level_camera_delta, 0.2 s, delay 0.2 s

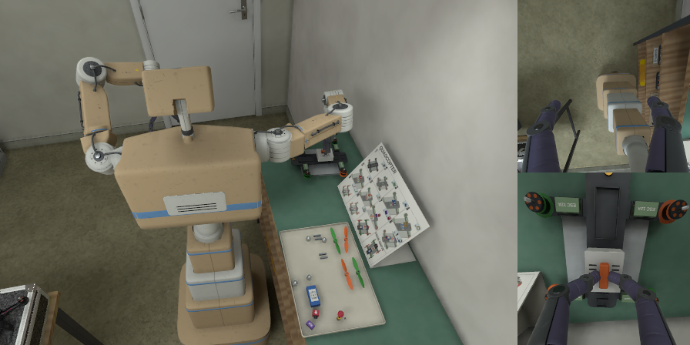R 306 1204 1193, 0 100 0, -7 0 100, 7, tips 0 -12 145, 0 12 146. L -408 1013 1144, 0 100 0, 99 0 10, 126, tips 0 75 146, 0 -74 147. Base. Camera 1293, -1 75 66, 100 1 0

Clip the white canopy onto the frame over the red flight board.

R500510500500500500493t500524487i500464478 L500500500 B500500500
